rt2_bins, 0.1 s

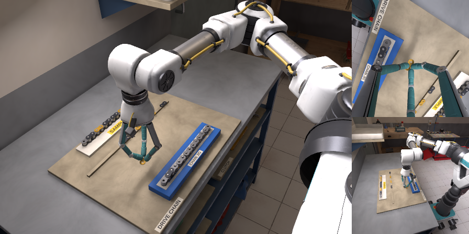R 496 -97 75, 1 0 -100, 100 -3 1, 5, tips 0 -10 200, 5 5 199, -8 7 199. Base. Camera 104 314 694, 43 -63 -65, -84 -54 -3

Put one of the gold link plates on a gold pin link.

0 113 120 128 128 128 127 255 128 128 128 128 128 128 128 128 128 128 128 128
